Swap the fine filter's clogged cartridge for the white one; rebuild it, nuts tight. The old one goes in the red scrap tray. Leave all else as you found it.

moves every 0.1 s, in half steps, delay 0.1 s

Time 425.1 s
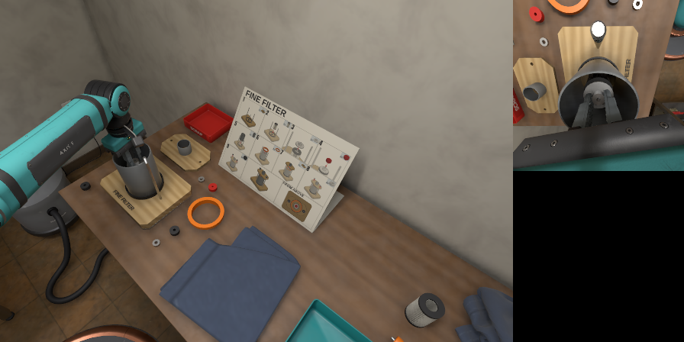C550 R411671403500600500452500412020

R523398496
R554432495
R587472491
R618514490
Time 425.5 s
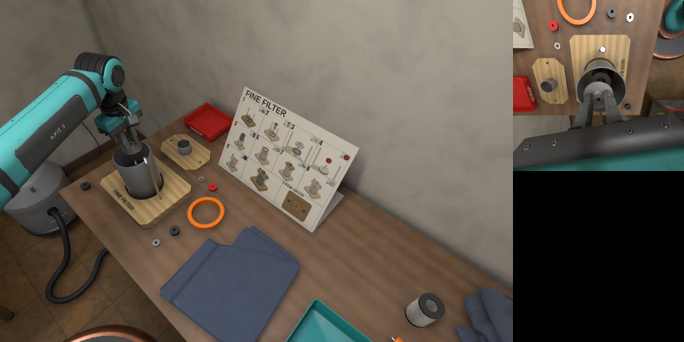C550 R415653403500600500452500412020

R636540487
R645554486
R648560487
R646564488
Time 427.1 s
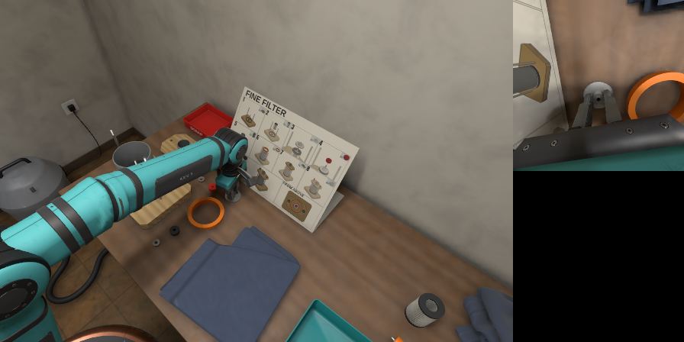C550 R484707398500600500452500412020

hold
R498500501500500500514
hold
R499498498
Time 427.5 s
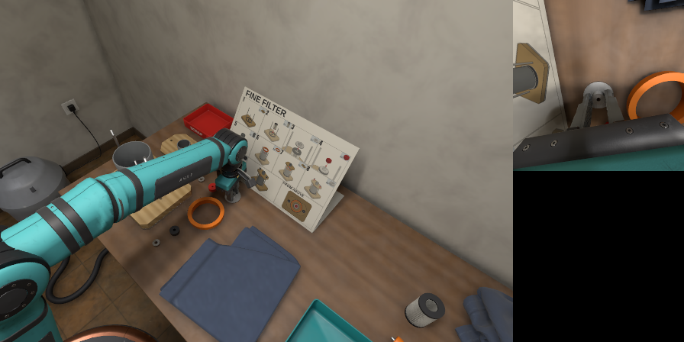C550 R484708398500600500452500412033

hold
hold
hold
hold
R497468499500502500532
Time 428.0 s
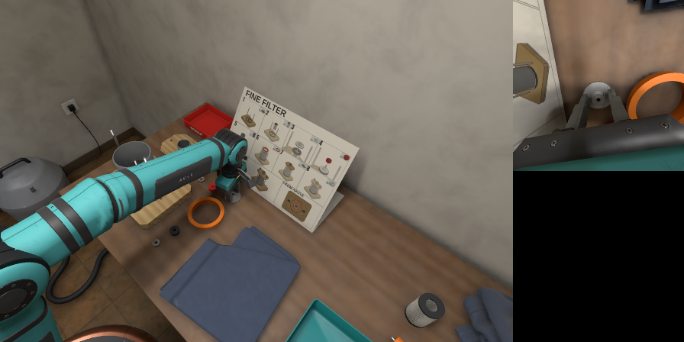C550 R484708398500600500452500412034

R497432499500504500500
R496386500500508500500
R490362499500512500500
R470350501500514500500
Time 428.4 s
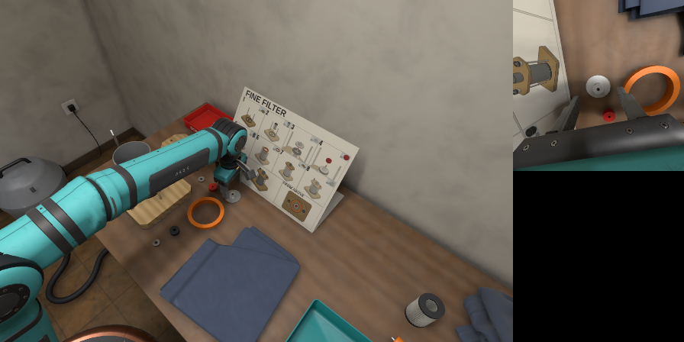C550 R483695398500600500449500414066

R448352503500516500500
R421362506500516500500
R400378505500516500500
R379398506500514500500
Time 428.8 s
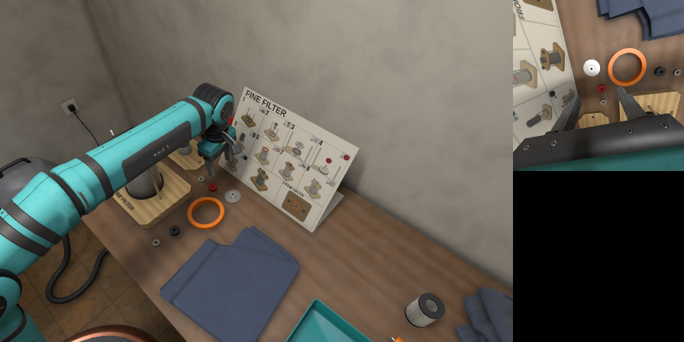C550 R473669399500600500441500419066

R366412508500514500500
R357426509500514500500
R353436510500514500500
R349442509501514502500
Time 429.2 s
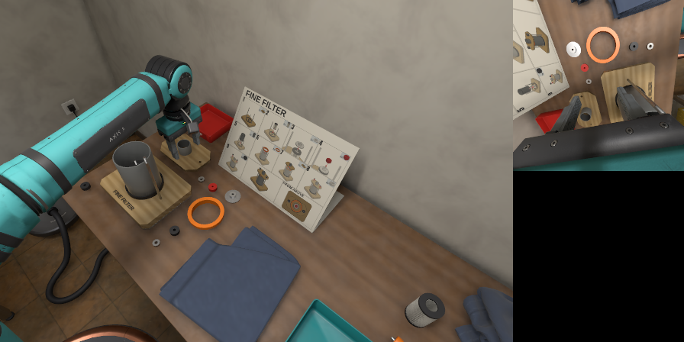C550 R450654400501600500434501425066

R349450509500514503500
R355470507500514503500
R366496506499514501500
R395532505501512501500
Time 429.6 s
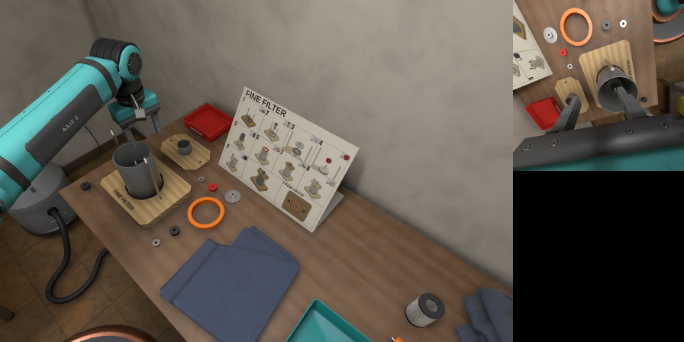C550 R423646402500600500427500431066

R429556503501510501500
R465560501
R484546500500504503500
R496526499
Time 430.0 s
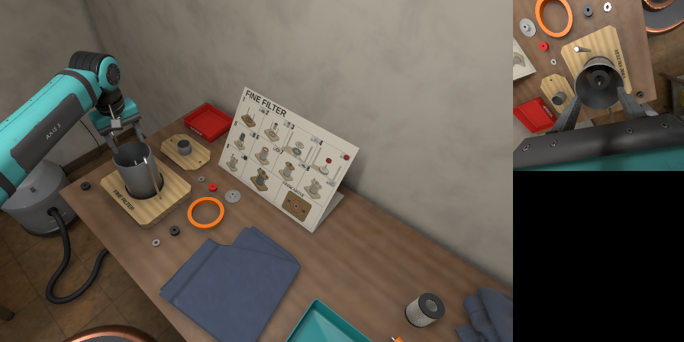C550 R411655403500600500424500436066

R500514497500502500500
hold
hold
hold
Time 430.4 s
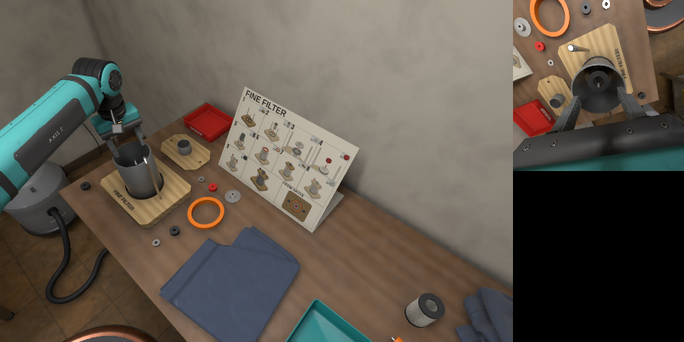C550 R411658403500600500423500436066

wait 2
R500526497
R500554497
R500584497
R500592500
R501586498
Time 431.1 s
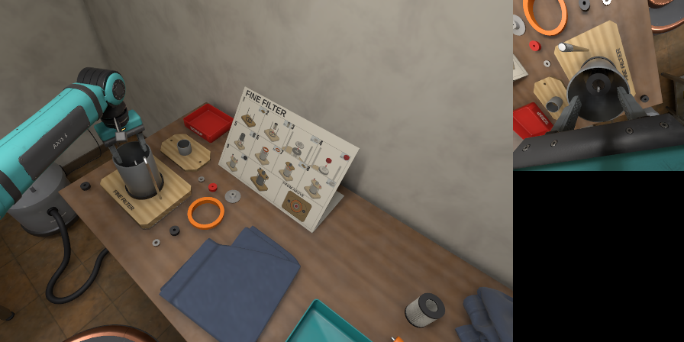C550 R411666403500600500423500436066

R500570497
R500540497
R500516497
hold
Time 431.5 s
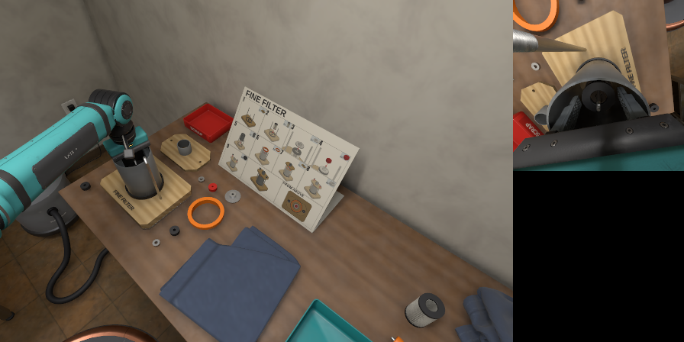C550 R411680403500600500423500436066

hold
hold
R500498497502500501460
R500498497502500501460
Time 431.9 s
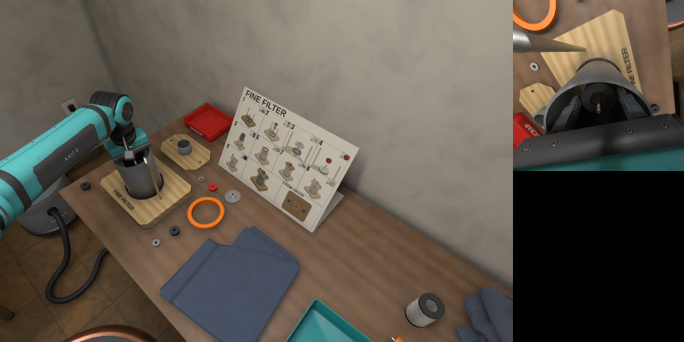C550 R411680403500600500423500436064

R500498497500500500460
R500498497500500500490
R500498500500500500490
R500498497500500500490
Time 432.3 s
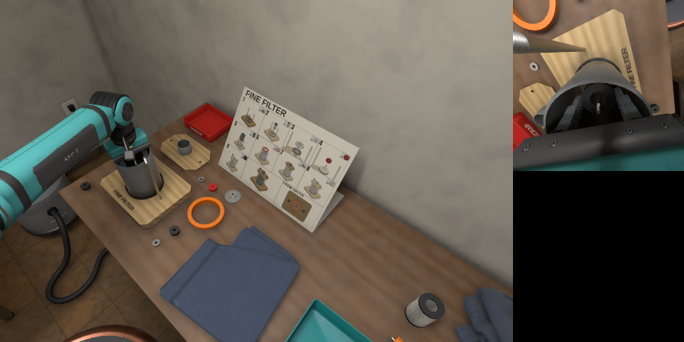C550 R411680403500600500423500436056

hold
R500498497
hold
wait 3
R501484498
